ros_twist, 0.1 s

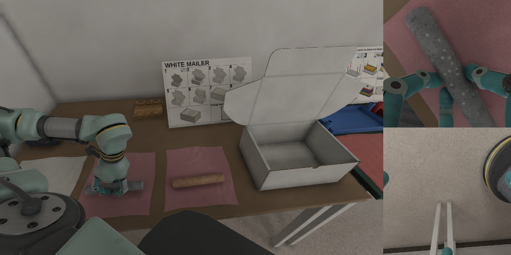R 172 -584 117, 0 0 -100, 0 100 0, 142, tips 0 -82 147, 71 41 147, -71 41 147. L 199 397 36, -26 14 -96, 83 55 -14, 23, tips 0 31 146, 10 -9 144, -12 -8 143. Base. Head 30 42. Camera 96 42 549, 64 37 -67, 50 -87 0

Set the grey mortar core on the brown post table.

right_twist: {linear: {x: 0.000, y: 0.000, z: 0.000}, angular: {x: 0.00, y: 0.00, z: 0.00}}
right_gripper: {position: 0.142}
right_thumb: {thumb_x: 0.000, thumb_y: 0.000, thumb_z: 0.000}
right_index: {index_x: 0.000, index_y: 0.000, index_z: 0.000}
right_middle: {middle_x: 0.000, middle_y: 0.000, middle_z: 0.000}
left_twist: {linear: {x: -0.001, y: 0.000, z: -0.019}, angular: {x: 0.00, y: 0.00, z: 0.00}}
left_gripper: {position: 0.008}
left_thumb: {thumb_x: 0.000, thumb_y: 0.000, thumb_z: 0.000}
left_index: {index_x: 0.000, index_y: 0.000, index_z: 0.000}
left_middle: {middle_x: 0.000, middle_y: 0.000, middle_z: 0.000}
cmd_vel: {linear: {x: 0.000, y: 0.000}, angular: {z: 0.00}}
head: {pan: 0.00, tilt: 0.00}
